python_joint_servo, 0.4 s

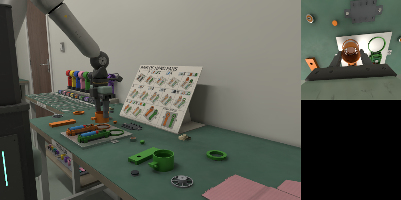R joints 71 17 -21 125 10 40 -9, 42 -399 71, 0 0 -100, -100 0 0, 55. Torso joints 425. Base. Camera -834 82 304, 75 -64 -18, -65 -76 -1
arm.servo_j([1.241, 0.299, -0.369, 2.177, 0.174, 0.691, -0.153])
arm.gripper.move(0.055)
torso.move(0.425)
base.move(0.000, 0.000, 0.000)

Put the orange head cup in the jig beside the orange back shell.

arm.servo_j([1.242, 0.305, -0.367, 2.179, 0.177, 0.683, -0.156])
arm.gripper.move(0.046)
